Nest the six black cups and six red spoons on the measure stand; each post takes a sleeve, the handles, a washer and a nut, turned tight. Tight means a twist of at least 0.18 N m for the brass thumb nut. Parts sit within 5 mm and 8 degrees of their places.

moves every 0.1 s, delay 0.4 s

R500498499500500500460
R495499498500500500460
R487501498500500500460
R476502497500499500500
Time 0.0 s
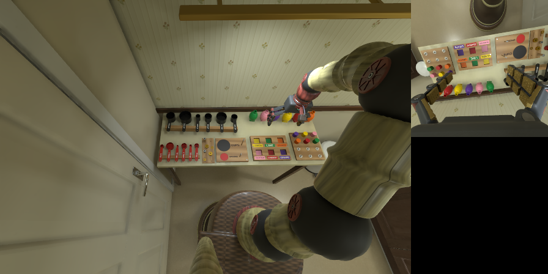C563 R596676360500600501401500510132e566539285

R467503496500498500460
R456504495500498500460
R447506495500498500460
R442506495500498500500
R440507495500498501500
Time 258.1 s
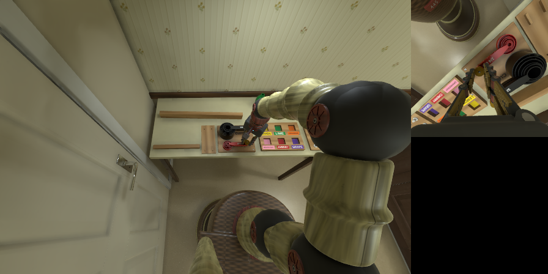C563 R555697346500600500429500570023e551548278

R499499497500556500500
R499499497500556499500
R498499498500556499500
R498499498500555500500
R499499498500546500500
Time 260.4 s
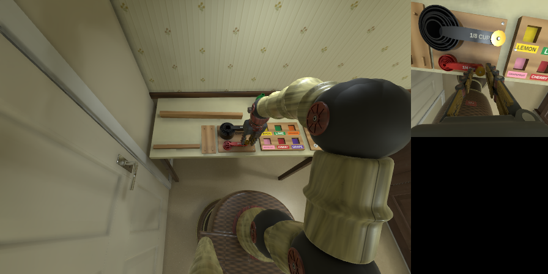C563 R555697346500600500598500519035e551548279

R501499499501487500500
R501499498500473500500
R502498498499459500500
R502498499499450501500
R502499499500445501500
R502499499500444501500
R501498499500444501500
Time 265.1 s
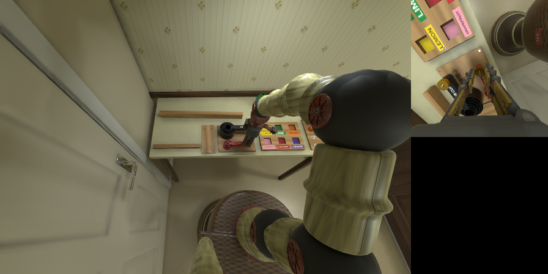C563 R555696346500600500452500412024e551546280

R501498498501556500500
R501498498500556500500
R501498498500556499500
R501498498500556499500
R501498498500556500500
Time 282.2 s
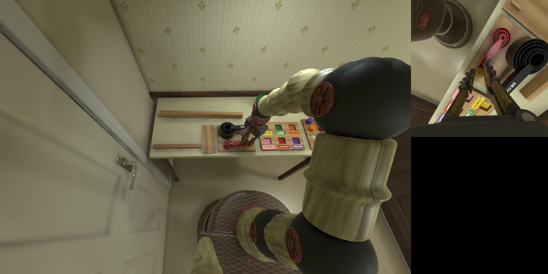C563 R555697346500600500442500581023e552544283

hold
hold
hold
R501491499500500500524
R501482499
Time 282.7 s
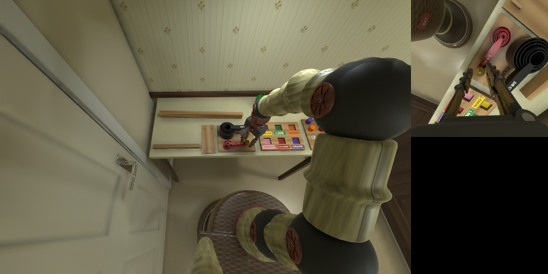C563 R555696346500600500442500581036e551544283

R501470500
R501463499
R501459499
R501459499
R501463500
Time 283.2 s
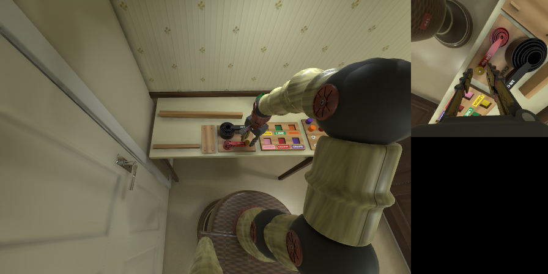C563 R555693346500600500442500581036e551542280

R501470500
R501478500
R501486499
R501492499
hold
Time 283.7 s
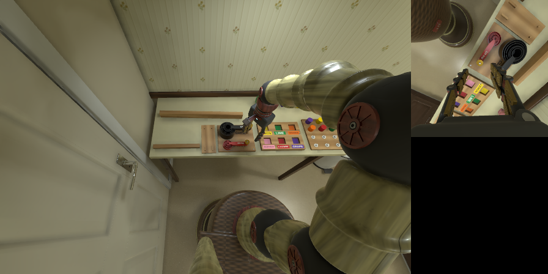C563 R555675346500600501442500581060e550535268

hold
hold
hold
R501499498
hold
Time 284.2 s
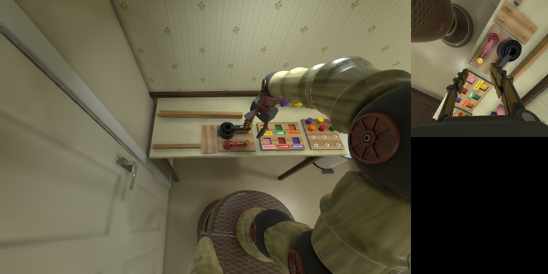C563 R555667346500600500442500581060e550534264

hold
hold
hold
hold
hold
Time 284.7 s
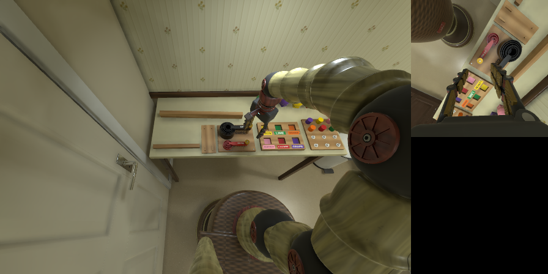C563 R555667346500600500442500581060e550534264

hold
hold
hold
hold
hold
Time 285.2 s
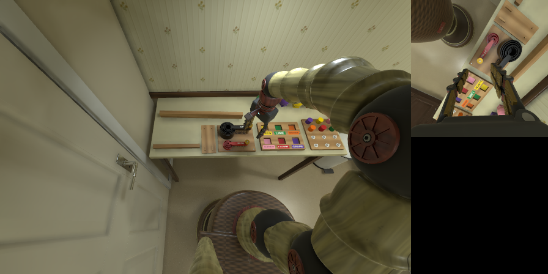C563 R555667346500600500442500581060e550534264

done
